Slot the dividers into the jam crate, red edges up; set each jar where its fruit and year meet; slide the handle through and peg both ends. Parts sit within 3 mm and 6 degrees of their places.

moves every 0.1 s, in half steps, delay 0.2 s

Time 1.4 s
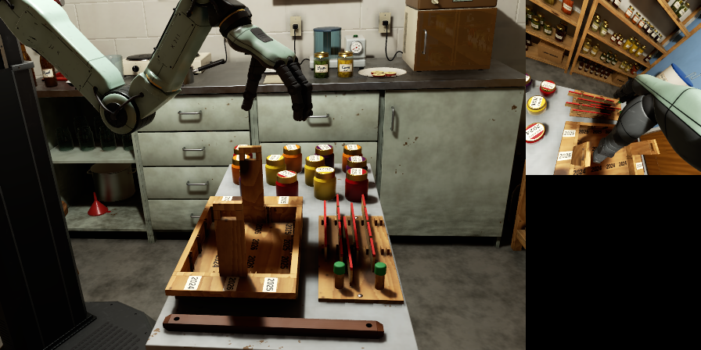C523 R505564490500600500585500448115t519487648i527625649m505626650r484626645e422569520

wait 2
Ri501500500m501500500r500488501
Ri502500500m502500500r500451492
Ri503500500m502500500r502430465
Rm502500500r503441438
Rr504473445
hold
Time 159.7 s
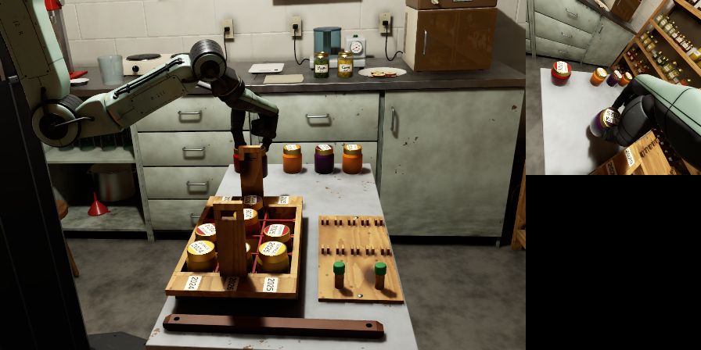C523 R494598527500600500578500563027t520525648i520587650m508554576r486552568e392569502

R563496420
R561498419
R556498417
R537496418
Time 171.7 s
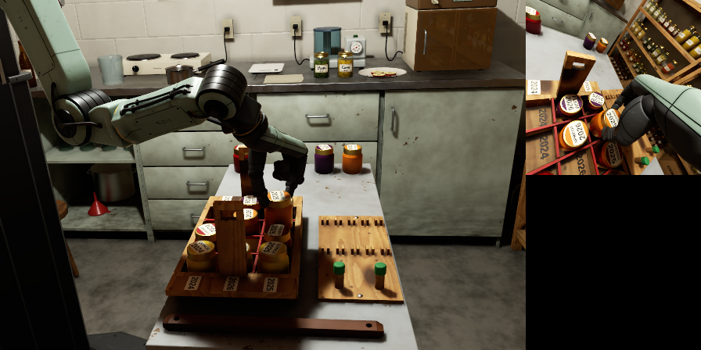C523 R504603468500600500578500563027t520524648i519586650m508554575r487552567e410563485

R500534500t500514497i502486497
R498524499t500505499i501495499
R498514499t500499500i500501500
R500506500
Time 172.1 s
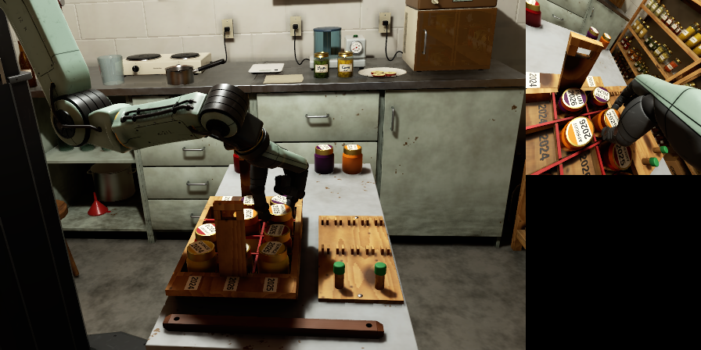C523 R504612469500600500578500563027t519524648i519586650m508554575r487552567e409564486

R500502500t500499500i500501500
hold
Rt500497500i500503500
Rt500495500i500505500m500499504r500498504
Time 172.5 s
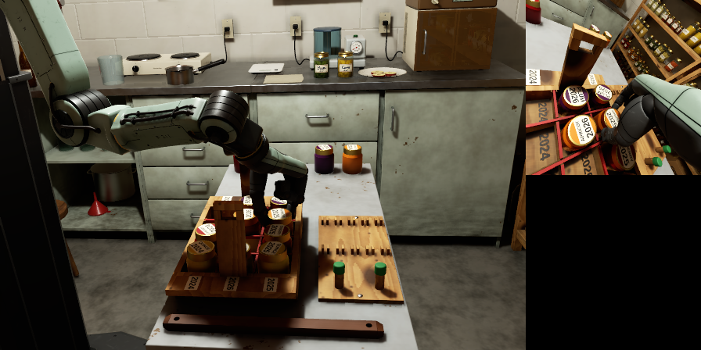C523 R504613469500600500578500563030t520522648i520588650m508554575r487552567e408564486

Ri500505500m500498508r500497507
Rt500498500i500503500m500498509r500497508
Ri500501500m500499508r500499507
R500498500m500500506r500499505
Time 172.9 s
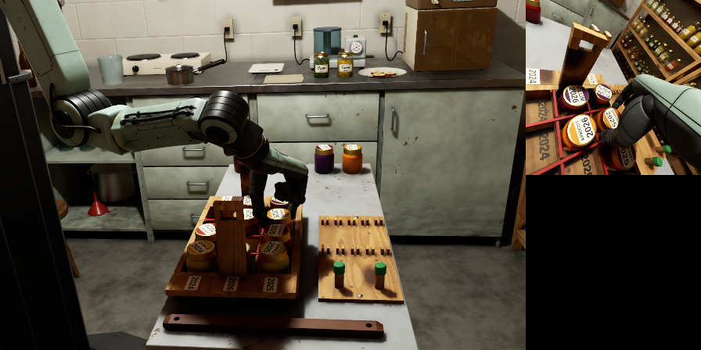C523 R504613469500600500578500563036t520518648i520593650m508553579r487550571e408564486

R502486501r500500504
R502474505500502500500t500499500i500501500
R510460519500508500500m500500501
R521454536500516500500
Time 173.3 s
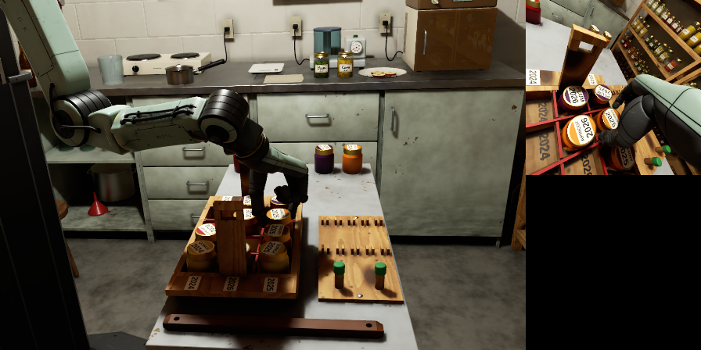C523 R504612469500600500578500563036t520518648i520594650m508552588r487548578e408564486

R533466556500524500500
R541486576500530500500
R542496586500534500500
R538498591500534500500
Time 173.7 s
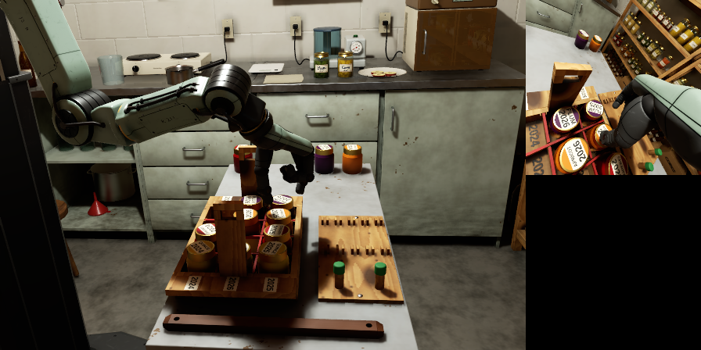C523 R509604476500600500585500553037t520517648i519595650m508552589r487549579e409564489

R532500592501534498500
R530500593501536498500
R530500593501536498500
R529500595501534498500
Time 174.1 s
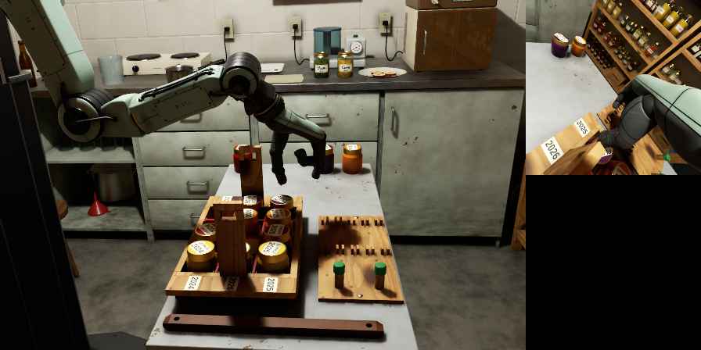C523 R517603496499600500596501529037t520517648i519595650m508552589r487549579e408565497

R527500594500534500500
R527500594500534500500
R527500594501536498500
R526498596501536498500
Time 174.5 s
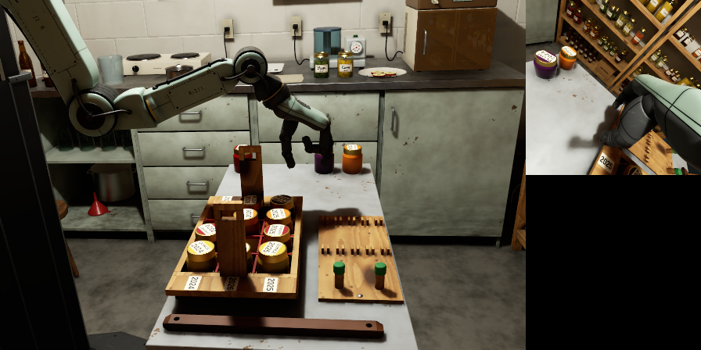C523 R524603517499600500600501502037t520517648i519595650m508552589r487549579e410565505

R526498596500534500500
R527500594500534500500
R527500594500534500500
R527500594501534498500
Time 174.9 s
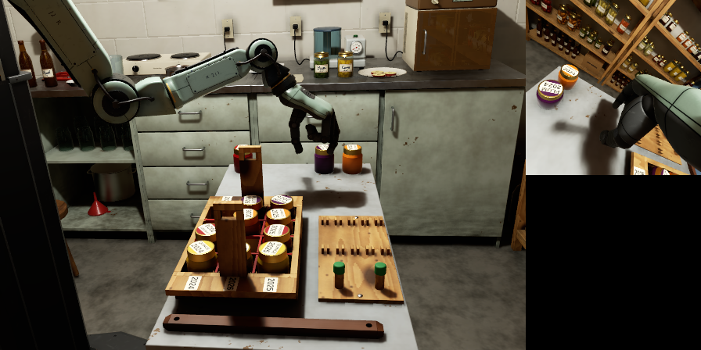C523 R530603539500600500597500475037t520517648i519595650m508552589r487549579e419561515

R524500586501532498500
R523502576500528500500
R520506565500524500500
R515510553500520500500
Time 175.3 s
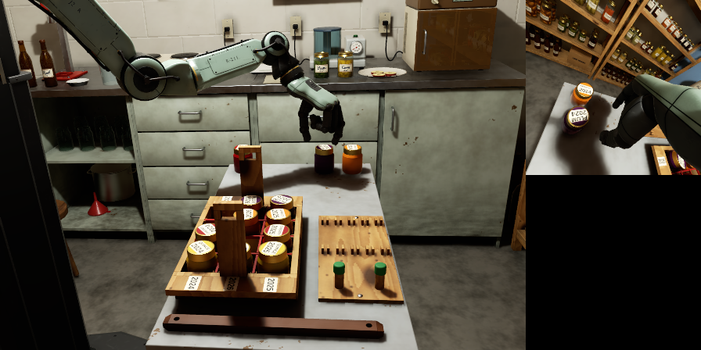C523 R536604559500600500587500451037t520517648i519595650m508552589r487549579e431551530

R509512534501512498500
R504512518501506498500
R500508504
R500502500
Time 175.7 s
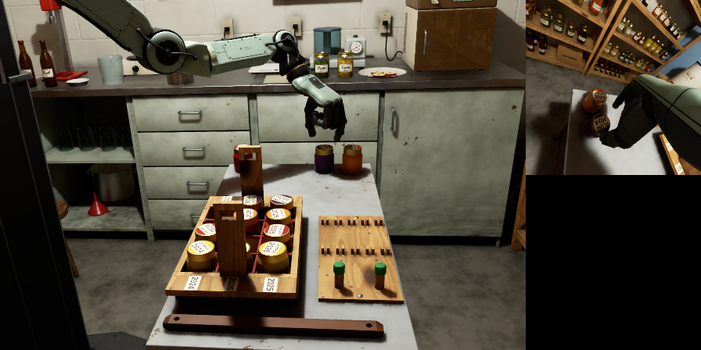C523 R539606571500600500578500438037t520517648i519595650m508552589r487549579e440539541

hold
hold
hold
R500510500
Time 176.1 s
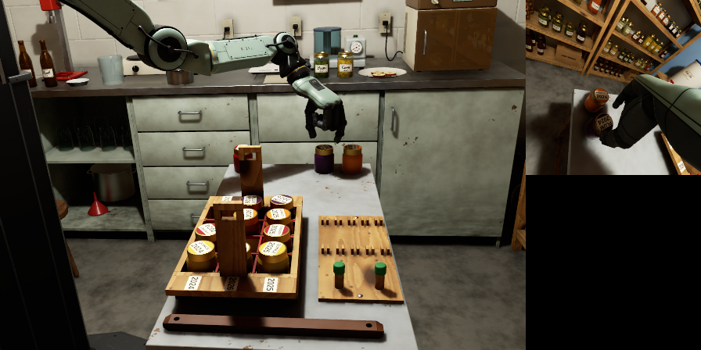C523 R539607572500600500578500438037t520517648i519595650m508552589r487549579e440539541

R500522500
R502530501
R501534503t500502500i500499500
R499530502t500505500i500495500
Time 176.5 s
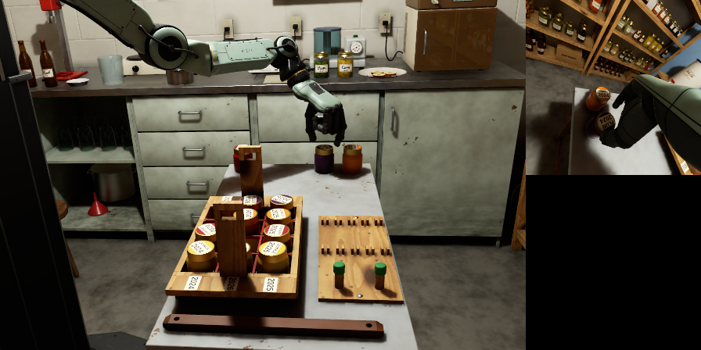C523 R539611572500600500578500438037t520517648i519595650m508552589r487549579e441538542

R500518500
R501508498t500504500i500495500
Rt500503500i500496500
R498500499t500502500i500498500
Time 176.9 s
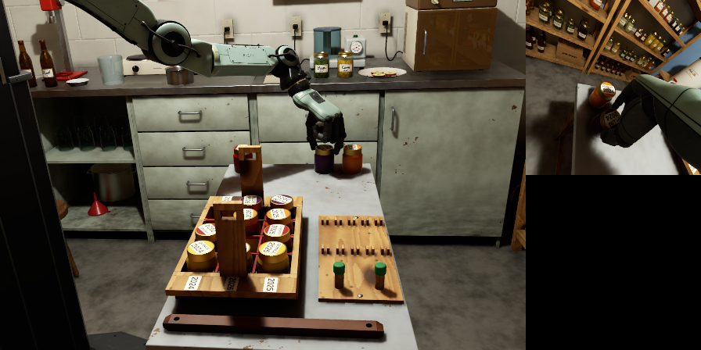C523 R539616572500600500578500438031t520521648i520590650m508552589r487549579e442536543

Rt500509499i501491499m500500497r500500497
Rt501520496i502482496m500500496
Rt502527494i504474493r500500496
Rm500500496r500500497
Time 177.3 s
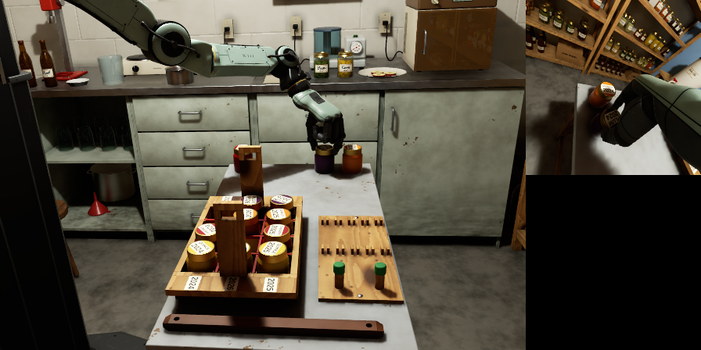C523 R539616572500600500578500438027t520524648i520587650m508552587r487549577e442536543

Rt502529493i504472493m500500496r500500497
Rm500500496r500500497
Rt502528493i504473493m500500496r500501497
R500498500t502525494i504476494m500500496r500501497
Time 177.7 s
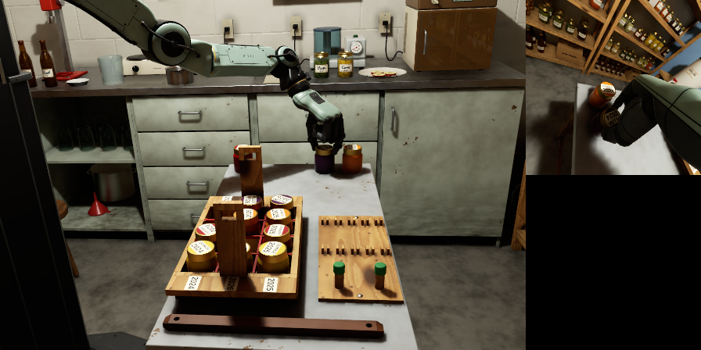C523 R539616572500600500578500438026t520525648i520586650m508552582r487549574e442536543

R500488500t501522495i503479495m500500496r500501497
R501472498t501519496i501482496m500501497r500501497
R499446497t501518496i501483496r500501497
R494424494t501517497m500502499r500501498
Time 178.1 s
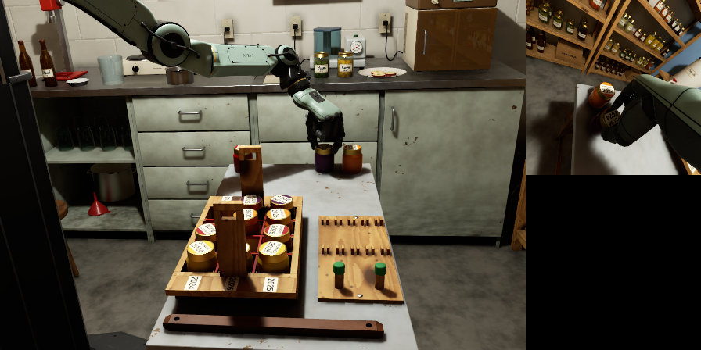C523 R539613572500600500578500438026t520524648i520586650m508553577r487550569e441537542

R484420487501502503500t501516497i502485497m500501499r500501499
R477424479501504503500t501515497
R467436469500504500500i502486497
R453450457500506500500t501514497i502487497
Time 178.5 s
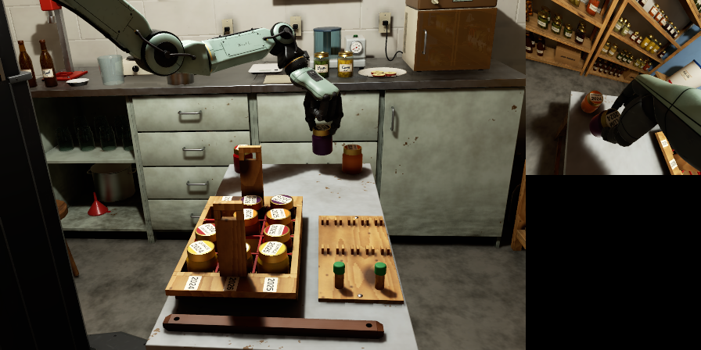C523 R536596569500600501577500437027t520524648i519586650m508554576r487551567e437543539

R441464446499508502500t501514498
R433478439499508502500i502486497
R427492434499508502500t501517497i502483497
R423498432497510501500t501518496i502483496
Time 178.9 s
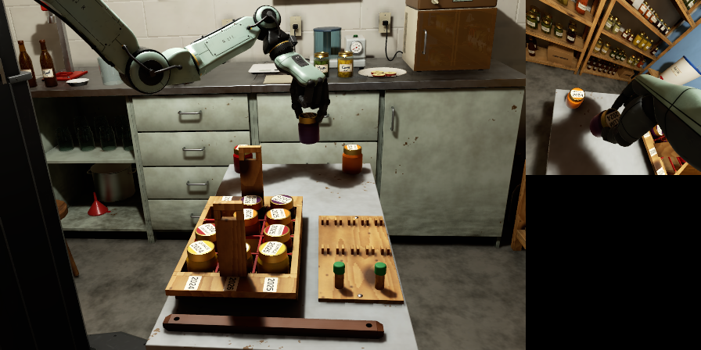C523 R526588560501600501574500433027t520524649i520586650m508554576r487551567e430550534

R423500432497510501500
R423502432499508502500t501516497i502485497
R424502430498510504500t501515497
R424500430498510504500i502486497
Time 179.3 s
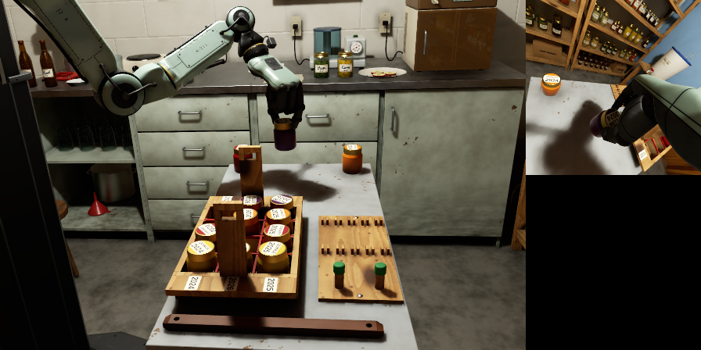C523 R509588545501600501570500429027t520524649i519586650m508554576r487551567e416560524

R426500431499510502500
R423500432499510502500t501514497
R423500432499510502500
R423502432499510502500
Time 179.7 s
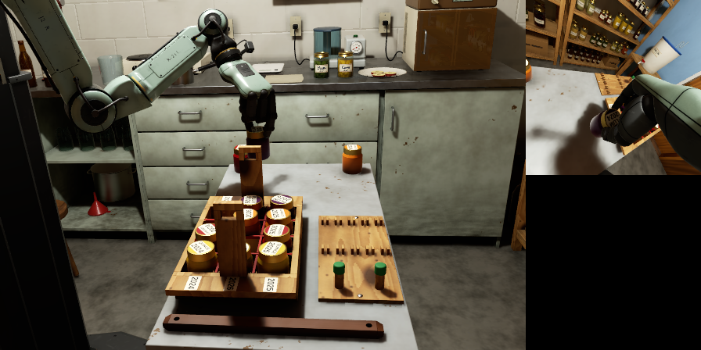C523 R493588530501600501565500424027t520524649i519586650m508554576r487551567e402566515

R424502430499510502500t501516497i502485497
R427500429497510501500
R430500428497510501500
R439500427499510502500
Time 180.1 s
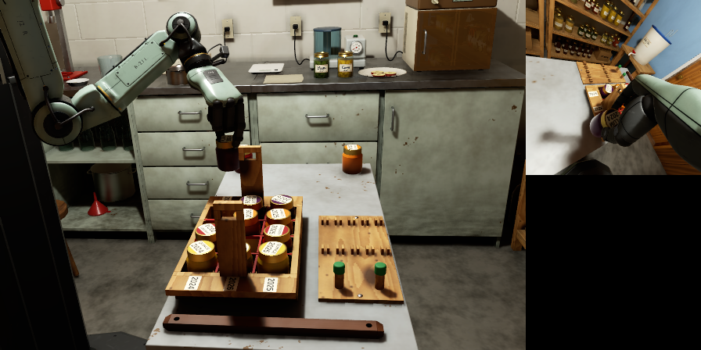C523 R476588515500600501559501419027t520524648i519586650m508554576r487551567e386570506

R458500425499510502500
R491500432499510502500
R522506442497508501500
R542524455497506501500
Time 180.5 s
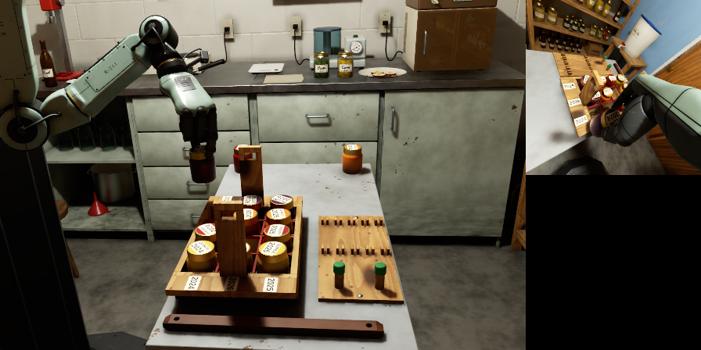C523 R464588498500600501553501415027t520524648i519586650m508554576r487551567e372570500

R545542467497506501500
R529548479498504499500
R512546490
R504534497
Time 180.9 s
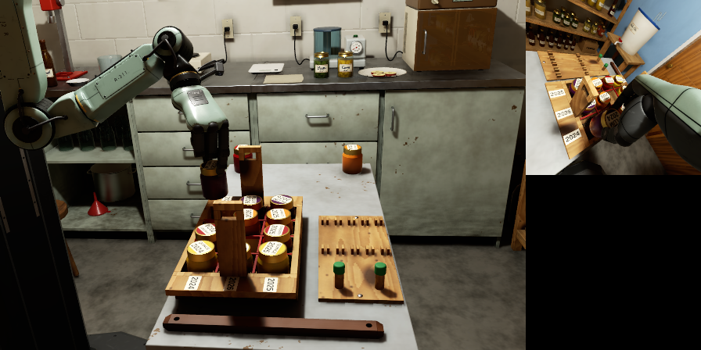C523 R473596489499600501549501413027t520524648i519586650m508554576r487552567e375570502

R502520501
hold
hold
hold
